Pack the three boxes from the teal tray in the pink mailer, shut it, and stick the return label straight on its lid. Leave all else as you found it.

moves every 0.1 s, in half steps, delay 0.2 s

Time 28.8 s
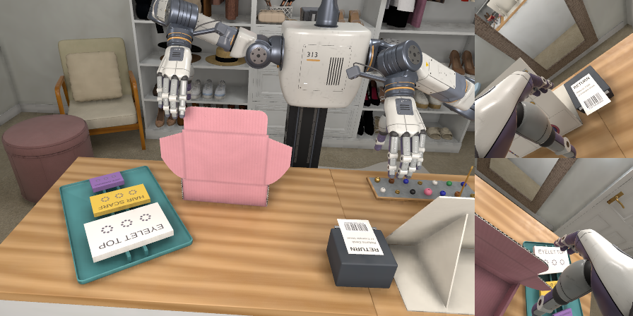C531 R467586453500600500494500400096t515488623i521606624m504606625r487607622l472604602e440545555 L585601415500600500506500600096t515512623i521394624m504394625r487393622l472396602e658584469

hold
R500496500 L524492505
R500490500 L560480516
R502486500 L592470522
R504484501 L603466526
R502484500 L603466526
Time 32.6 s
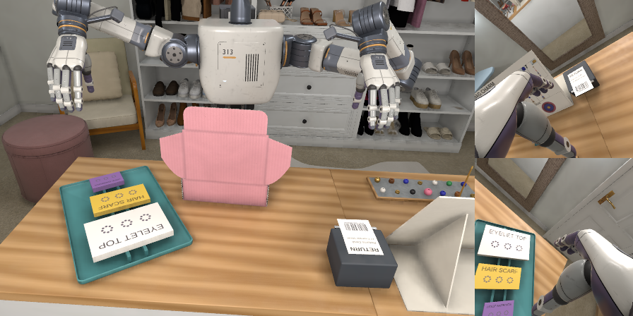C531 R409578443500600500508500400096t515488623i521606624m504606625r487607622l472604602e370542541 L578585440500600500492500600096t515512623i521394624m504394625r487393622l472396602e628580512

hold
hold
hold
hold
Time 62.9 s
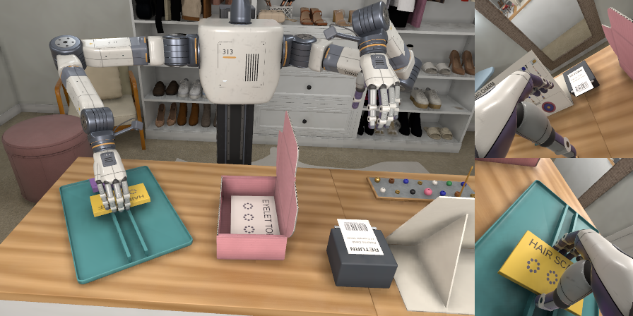C531 R421652441500600500546500411077t515499624i521591625m504591626r487591621l472592608e366576527 L577585440500600500492500600096t515512623i521394624m504394625r487393622l472396602e628580512

Rt500516501i500493501m500498500r500498500
hold
Rt500515500i500492500m500496500r500497500
hold
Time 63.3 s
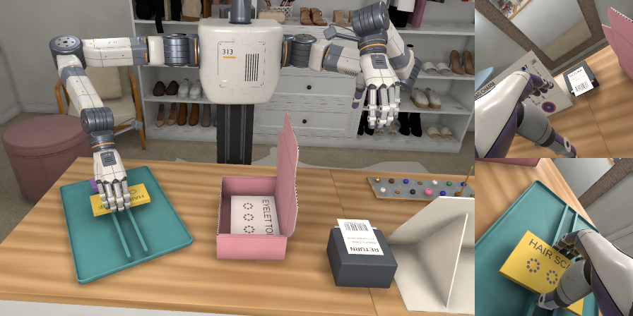C531 R421652441500600500546500411076t515500625i521591625m504592625r487591621l472589609e366576527 L577584440500600500492500600096t515512623i521394624m504394625r487393622l472396602e628580512

hold
hold
hold
R500472500
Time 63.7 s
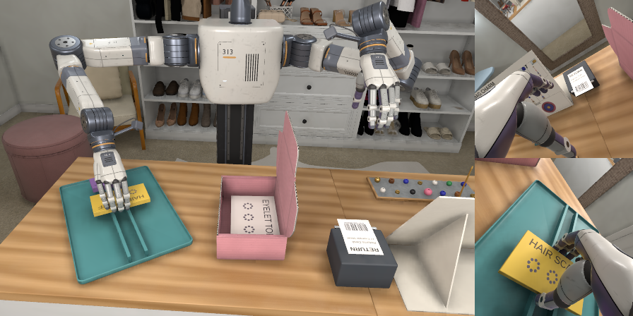C531 R421652441500600500546500411075t515501624i521591625m504591625r487591621l472589609e366576527 L577585440500600500492500600096t515512623i521394624m504394625r487393622l472396602e628580512

R506440499500498500500e498486512
R527418494500488500500
R554420491500478500500
R578428486500468500500
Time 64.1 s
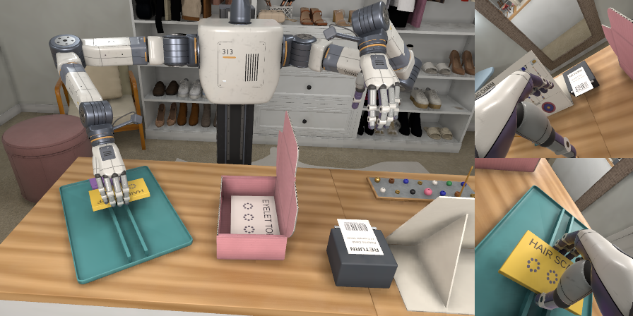C531 R422645441500600500546500411075t515501624i521591625m504591625r487591621l472589609e365575528 L577584440500600500492500600096t515512623i521394624m504394625r487393622l472396602e628580512

R591438480500464500500
R598450479502460500500e532466430
R599460481502460500500e538466426
R601470481500460500500e547472421
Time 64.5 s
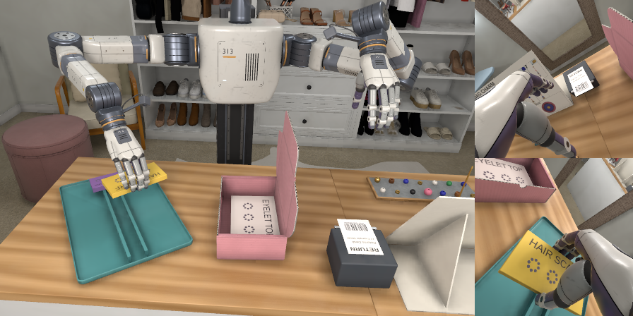C531 R437632438500600500564500423075t515501624i521591625m504591625r487591621l472589609e368571521 L577585440500600500492500600096t515512623i521394624m504394625r487393622l472396602e628580512

R603482481500460500500e551482422
R604492479500460498500e557488421
R604496479500460498500e561494423
R604498479500460498500e567500424
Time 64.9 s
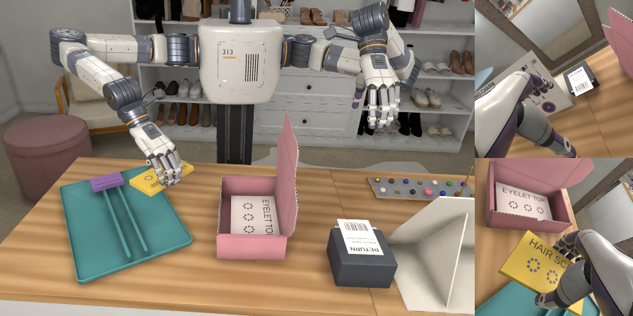C531 R456626435499600500583501444075t515501624i521591625m504591625r487591621l472589609e377565506 L577585440500600500492500600096t515512623i521394624m504394625r487393622l472396602e628580512

R606498480500460500500e573506425
R608498480498462500500e578506430
R608500480498462500500e586514431
R610506480500464500500e591520435
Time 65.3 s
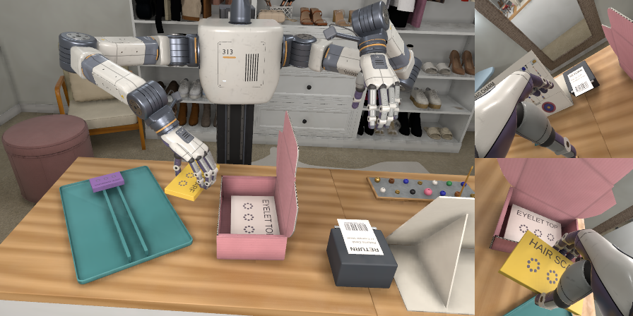C531 R477626431500600500595501468075t515501624i521591625m504591625r487591621l472589609e390565491 L577584440500600500492500600096t515512623i521394624m504394625r487393622l472396602e628580512

R612512481500466500500t499514501e599522438
R613520483500472500500e602522447
R605522486500478498500e597524456
R570516491e562516476
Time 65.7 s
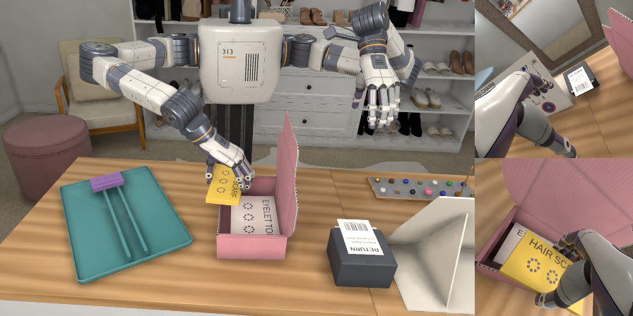C531 R498627427499600500600501491075t515501625i521591625m504591625r487591621l472589609e408568478 L577584440500600500492500600096t515512623i521394624m504394625r487393622l472396602e628580512

R529508496498496500500
hold
R498498502
hold
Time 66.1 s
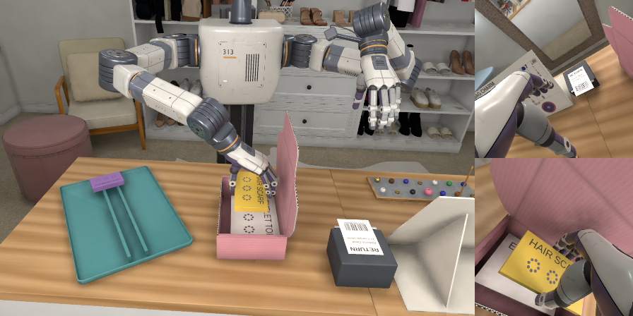C531 R510630426500600501600500499075t515501625i521591625m504591625r487591621l472589609e422571472 L578585440500600500492500600096t515512623i521394624m504394625r487393622l472396602e628580512

R500516500
R502544498
R502568500
R504576501
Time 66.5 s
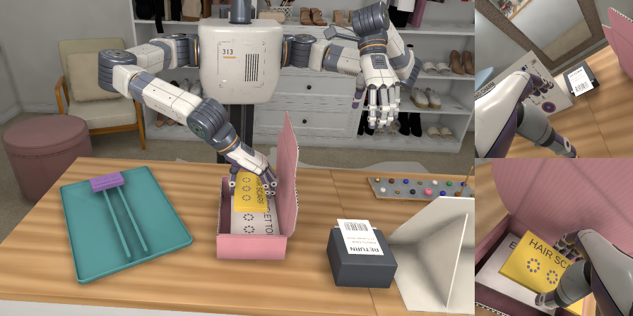C531 R510632426500600500600500499075t515501625i521591625m504591625r487591621l472589609e422571472 L577585440500600500492500600096t515512623i521394624m504394625r487393622l472396602e628580512

R502568500e506534499
R502552500e506526499
R500540500e508518497
R500534500e506514499
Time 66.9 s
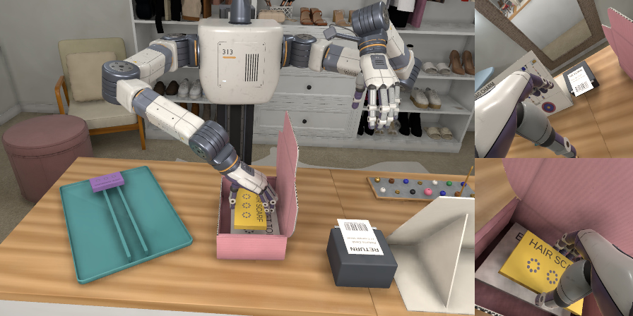C531 R511646426500600500600500499075t515501625i521591625m504591625r487591621l472589609e423579471 L577585440500600500492500600096t515512623i521394624m504394625r487393622l472396602e628580512

R500524502e502510500
R500512500
R500502500
hold
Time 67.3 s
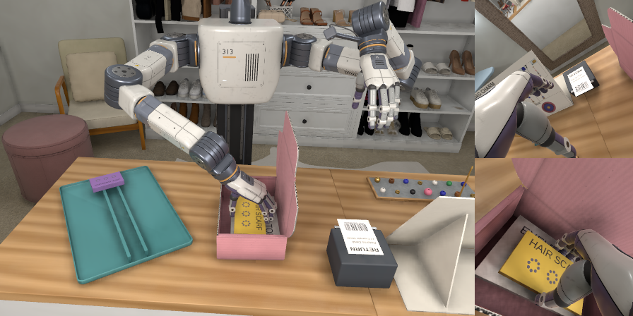C531 R511652426500600500600500499075t515501625i521591625m504591625r487591621l472589609e424582471 L577585440500600500492500600096t515512623i521394624m504394625r487393622l472396602e628580512

hold
R500500500t500507501i500496501m500498500r500498500
Rt500499500i500499500m500499500r500499500
Rt500498500i500502500m500502500r500502500l500502500
Rt500497500i500505500m500505500r500505500l500504499
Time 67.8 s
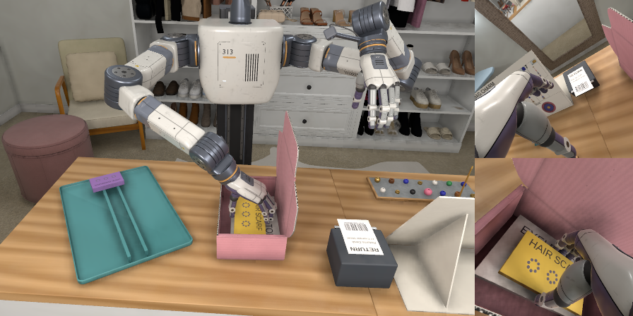C531 R511652426500600500600500499076t515500625i521591625m504591625r487591621l472589609e424582471 L577585440500600500492500600096t515512623i521394624m504394625r487393622l472396602e628580512

Rt500494500i500510500m500509500r500510500l500510496
Ri500507500m500507500r500507500l500509496
Rt500498500i500503500m500503500
Rt500501500
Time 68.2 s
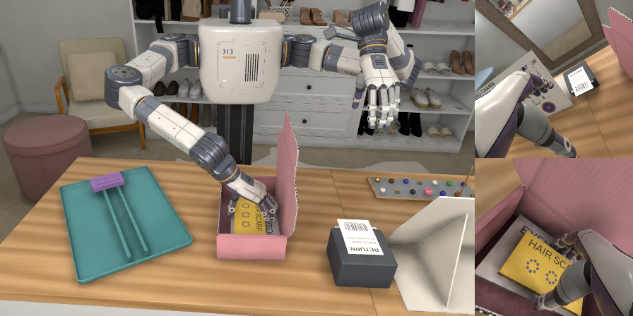C531 R511652426500600500600500499090t515494625i521600625m504598625r487599622l472596607e424582471 L577585440500600500492500600096t515512623i521394624m504394625r487393622l472396602e628580512

Ri500499500
hold
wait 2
R500460500
R498420500
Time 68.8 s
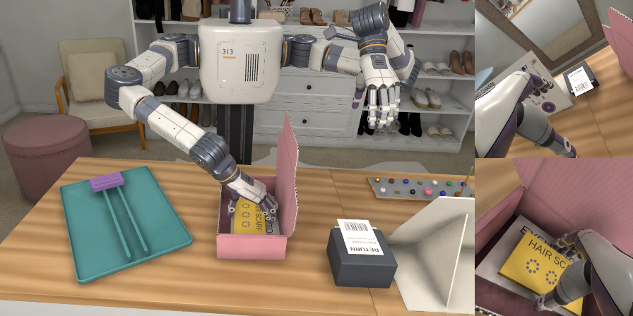C531 R511652426500600500600500499091t515494625i521600625m504600625r487600621l472599605e424582471 L577585440500600500492500600096t515512623i521394624m504394625r487393622l472396602e628580512

R488390500e477442507
R471398504500502500500e468440512
R442426514502510498500
R414460525504520499500
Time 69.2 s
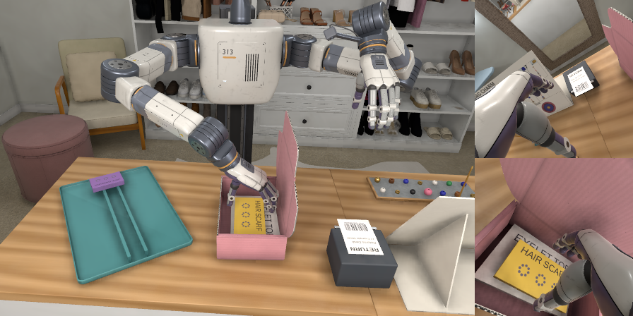C531 R510639426500600500600500499091t515494625i521600625m504600625r487600621l472599605e422576472 L577585440500600500492500600096t515512623i521394624m504394625r487393622l472396602e628580512

R395490532506526499500
R390502536504530497500e395488561
R392510540504530497500e400488567
R394510538504530497500
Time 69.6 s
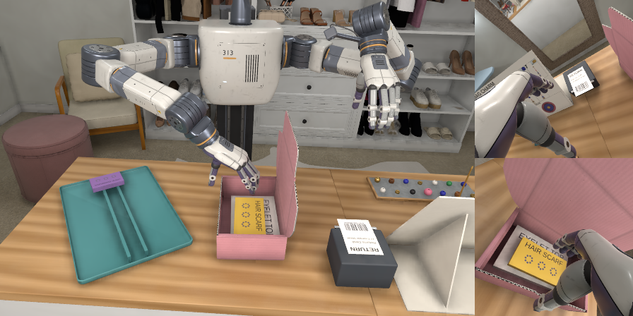C531 R496629430501600501599499488091t515494625i521600625m504600625r487600621l472599605e407569478 L577585440500600500492500600096t515512623i521394624m504394625r487393622l472396602e628581512

R394512538506530499500
R390510538506530499500
R390510538504530499500e426504587
R390510540504530499500
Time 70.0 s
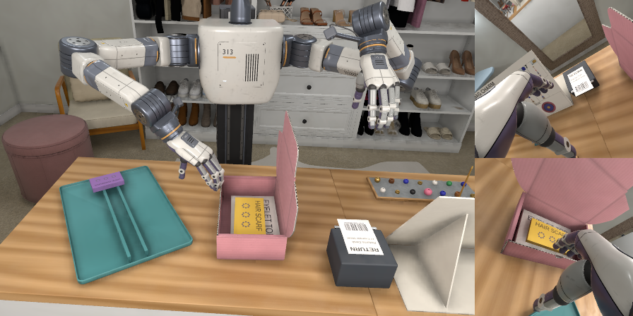C531 R475631437504600504595498468091t515494625i521600625m504600625r487600621l472599605e388568492 L577585440500600500492500600096t515512623i521394624m504394625r487393622l472396602e628580512

R392510540504530497500
R394512538506530497500
R390512538506532499500
R392510538506530499500
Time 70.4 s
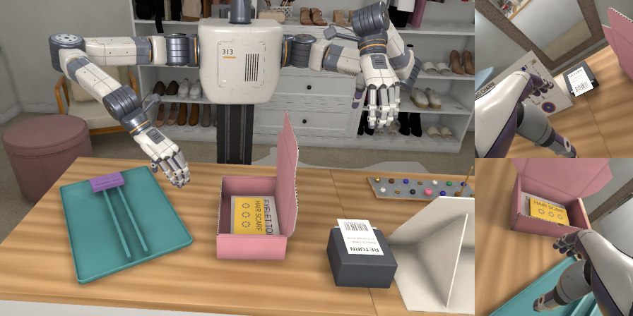C531 R453633445506600505586497449091t515494625i521600625m504600625r487600621l472599605e373570511 L577584440500600500492500600096t515512623i521394624m504394625r487393622l472396602e628580512

R392510538504530499500
R392510538504530499500
R392512538504530499500
R392510538504530499500
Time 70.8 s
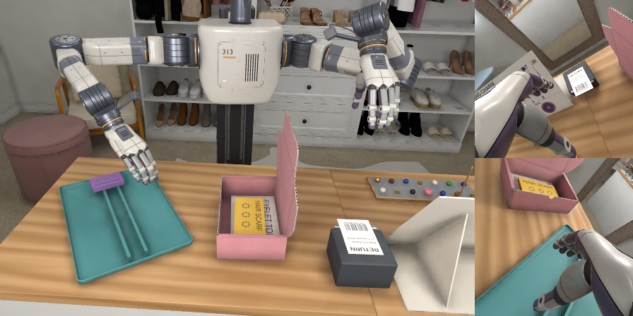C531 R432635452509599507573498432091t515494625i521600625m504600625r487600621l472599605e365575531 L577585440500600500492500600096t515512623i521394624m504394625r487393622l472396602e628580512

R390510540504530499500e498528594
R398510537504528499500
R434508524504518499500
R470504510
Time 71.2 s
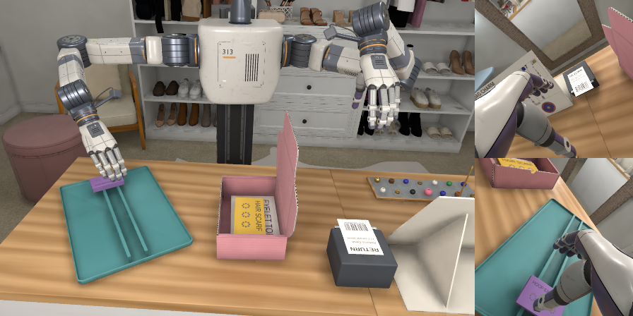C531 R411637460512599508558499418091t515494625i521600625m504600625r487600621l472599605e362580551 L577585440500600500492500600096t515512623i521394624m504394625r487393622l472396602e628580512

R496500499502502500500
R502500498
hold
hold
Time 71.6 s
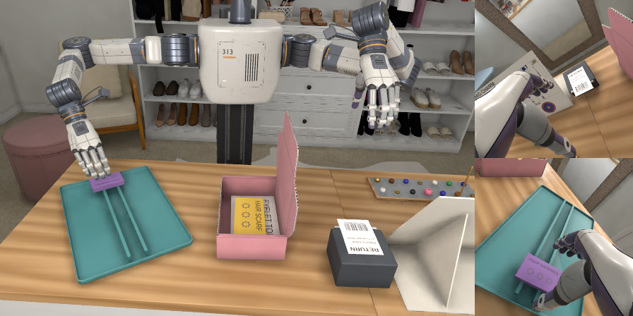C531 R402638463514599508551500414091t515494625i521600625m504600625r487600621l472599605e362582557 L577584440500600500492500600096t515512623i521394624m504394625r487393622l472396602e628580512

R500518498t500511500i500489500m500489500r500489500l500495502
R503536494t500503501i500498501m500499500r500494500l500496502
R503544492t500502500i500497500m500497500l500497502
R501542494498502500500t500500499i500498500m500495500r500497500l500498501
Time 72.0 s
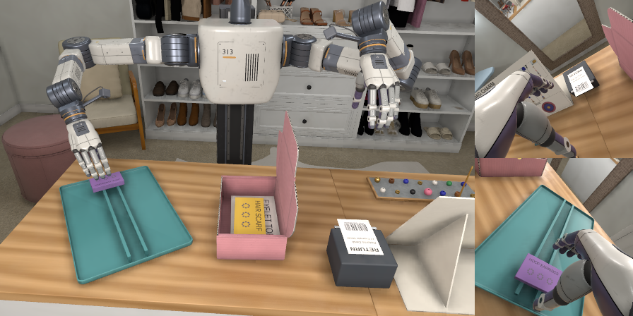C531 R403638463514599508551500414090t515495625i521599625m504599625r487600621l472599605e362582557 L577584440500600500492500600096t515512623i521394624m504394625r487393622l472396602e628580512

R500536498t500506499i500493499m500495500
R500530500t500501499i500498499m500495499l500498501
R500526500t500503500i500498500m500498500
R500524500t500504500i500498500m500498500
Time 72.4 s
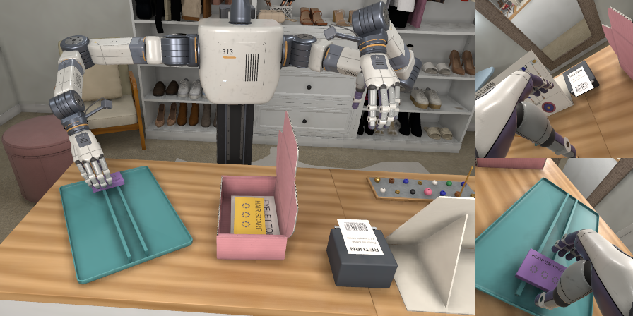C531 R403647462514599508550500413074t515501625i521591626m504591626r487591621l473592608e362581554 L577585440500600500492500600096t515512623i521394624m504394625r487393622l472396602e628580512

R500516498t500503500i500499500m500500501
R500508500t500504500i500497500m500499500
Rt500499500i500501500m500501500
Rt500499500m500502500
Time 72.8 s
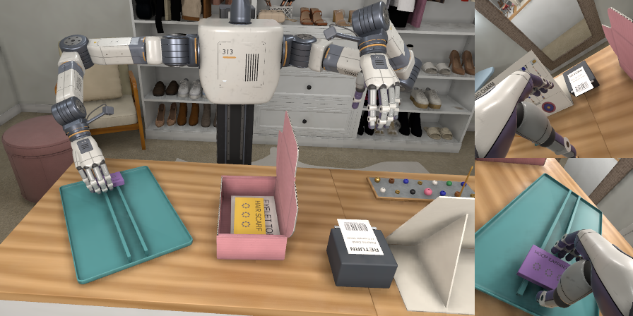C531 R403651461514599507550499413068t515505625i521588625m504588625r487590622l472591608e362581553 L577585440500600500492500600096t515512623i521394624m504394625r487393622l472396602e628580512

hold
Rt500511500i500488500m500488501r500488500l500488501
Ri500488500
Rt500511500i500489500r500488500l500490500
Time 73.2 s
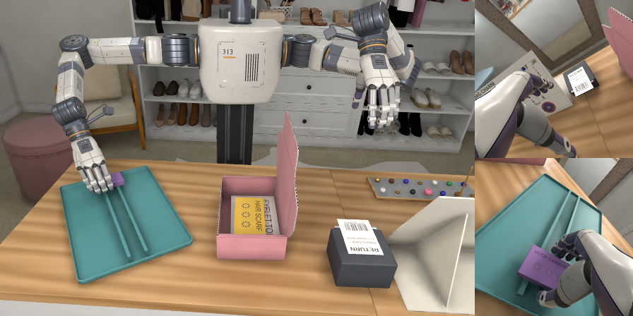C531 R403651461514599507550499413068t515506625i521589625m504588625r487589622l472591609e362581553 L577585440500600500492500600096t515512623i521394624m504394625r487393622l472396602e628580512

Rt500501500i500499500m500501500r500496500l500498499
Rt500508499i500498499m500502499r500499500
Rt501514498i500495499m500500499r500499500
Rt500514498
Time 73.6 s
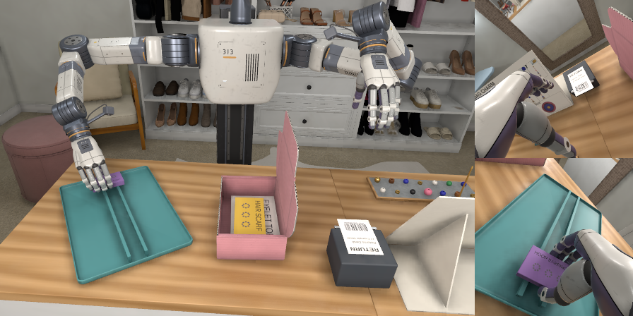C531 R403651461514599507550499413053t515512625i521579626m504580625r487578622l473578609e362581553 L577585440500600500492500600096t515512623i521394624m504394625r487393622l472396602e628580512

Rt500514498i500491499m500495500l500497500
Ri500490499
hold
Rt499514498
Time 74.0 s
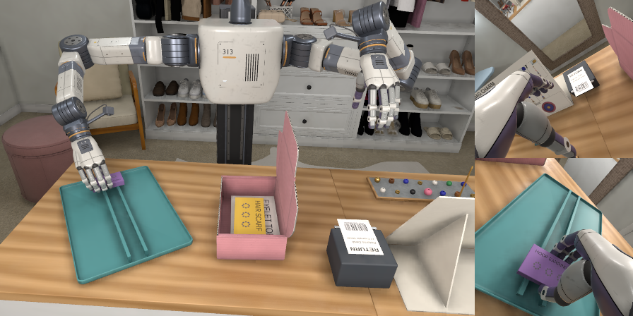C531 R403651461514599507550499413051t516515624i521580625m505580624r487579622l473578609e362581553 L577585440500600500492500600096t515512623i521394624m504394625r487393622l472396602e628580512

R500498502 L498500498500500502500
R500472500 L491498491496496516500
R506442497 L484496484490494529500
R532424488502506500500 L481496479489492537500
R561426480502510500500 L481496479487492539500
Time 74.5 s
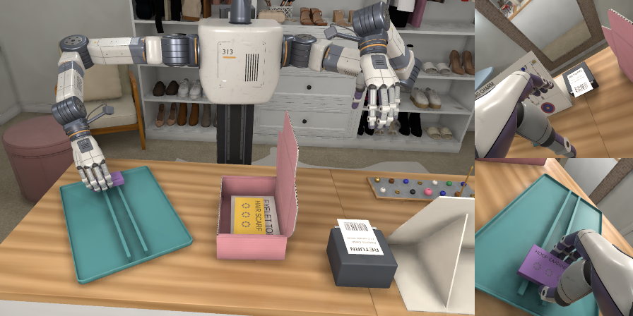C531 R403650461514599507550499413050t515514624i521579625m505580625r487579622l472577609e362581554 L576584440496600499491501600096t515512623i521394624m504394625r487393622l472396602e628581512

R585436471500514500500 L481496477487490541500
R597446467500516500500 L479498477487490541500
R604454463500518500500 L477498477489490541500
R608462462500518500500r501497499 L477498477489492539500
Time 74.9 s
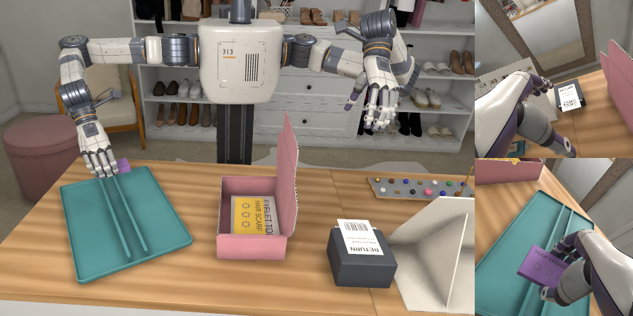C531 R413636458514599507545500411050t515514624i521579625m505579625r487579622l472577609e362580550 L572583435472595490485506599096t515512623i521394624m504394625r487393622l472396602e629586514

R608474462500518500500e521470404 L477498477487492539500
R612482462500518500500e529464391 L477498477487492541500
R612490462500518500500 L479498479487490541500
R612496462500518500500 L479500479489490539500
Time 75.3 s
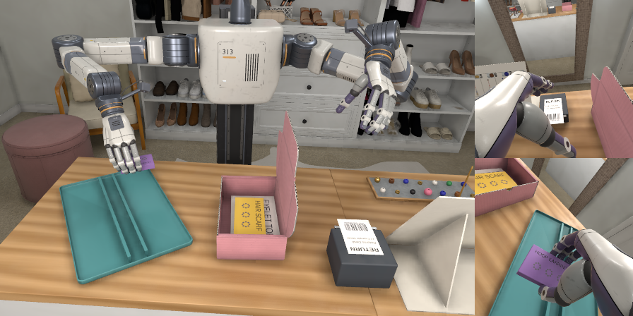C531 R433629451514599506534500406050t515514624i521579625m505579625r488579622l472576609e364575534 L566582430449584480477509597096t515512623i521394624m504394625r487393622l472396602e630592517

R612498462500518498500 L477500479489492539500
R612498462500518498500 L475500476487492541500
R612498462500518500500e579476389 L475500476487492541500
R612500462500518500500e593476393 L475500478487490539500
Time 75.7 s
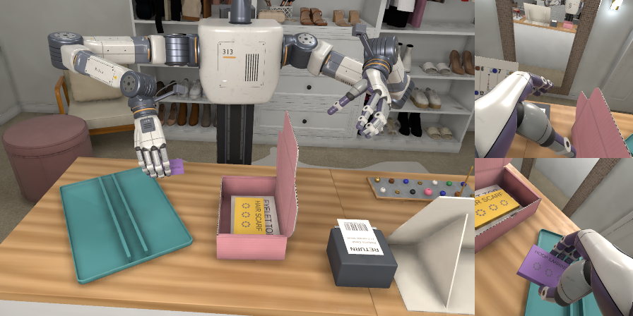C531 R455627444515599504523501403050t515514624i521579625m505579625r488579621l472576609e373569511 L561581426430565470469510594096t515512623i521394624m504394625r487393622l472396602e629598519

R614500461500518500500e600480400 L475500478489490539500
R612502460500516500500e605486411 L475502478489490539500
R612506460500514500500 L473502476487492541500
R610512458500514500500 L473500476487492541500
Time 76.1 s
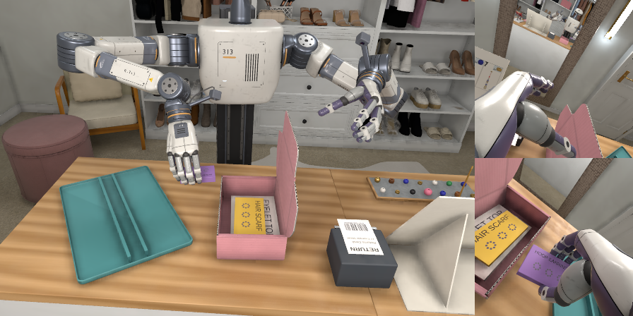C531 R477627436515599503511501401050t515514624i521579625m505579625r488579621l472576609e390565491 L556580421418542461461509592096t515512623i521394624m504394625r487393622l472396602e627607520

R608520460500512500500 L475502476487490541500
R600522461498510500500e605510451 L475500478489490537500
R566516474 L481502487493494525500
R528506490
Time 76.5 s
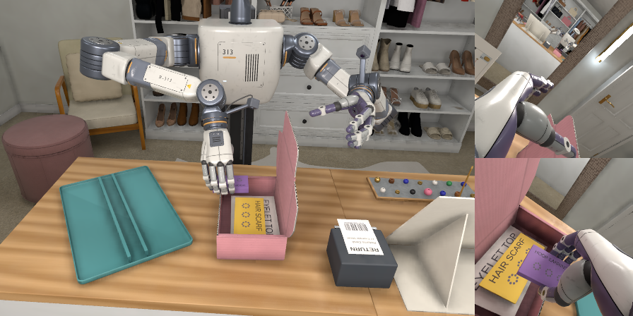C531 R499629428515599502502502400050t515514624i521579625m505579625r488579621l472576609e412565476 L550579416413516454454505589096t515512623i521394624m504394625r487393622l472396602e619619518

hold
Rt499515498r500498500l502499500
hold
Lt517492501m500513501r500508501l500508504
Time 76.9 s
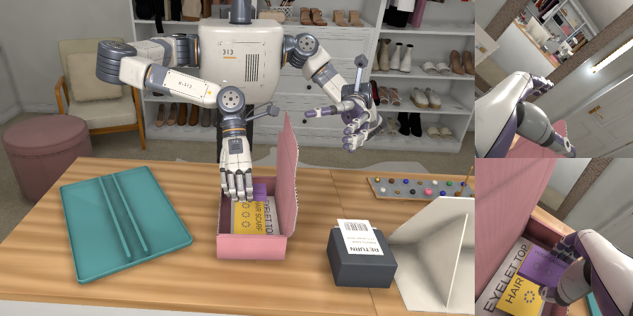C531 R508631425515599501499501400050t515514624i521579625m505579625r488579621l472576609e421566472 L548579414413504451451502587096t515512623i521394624m504394625r487393622l472396602e613626517

Lt517488501i501511503m500515501r499514503l497512506
Rt500515498l499500500 Lt515487501i502514504m499513501r497515502l496513506
Lt508486499i503515503m498508502r496515501l497513504
Lt505488499i501515502m499507502r498515500l498513504
